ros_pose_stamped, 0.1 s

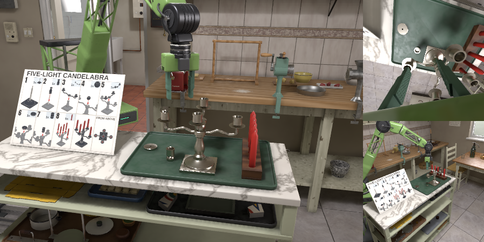R 820 -21 232, 1 0 -100, 38 93 0, 63. Base. Camera 1585 -669 511, -71 61 -34, 65 76 1
pose: {position: {x: 0.8200, y: -0.0209, z: 0.2317}, orientation: {x: 0.191, y: 0.982, z: -0.002, w: 0.003}}
gripper: {position: 0.0629}
base: {forward: 0.0000, left: 0.0000, turn_left: 0.000}

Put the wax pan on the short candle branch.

pose: {position: {x: 0.7920, y: -0.0270, z: 0.2217}, orientation: {x: 0.118, y: 0.993, z: -0.002, w: -0.001}}
base: {forward: -0.0001, left: 0.0000, turn_left: 0.000}
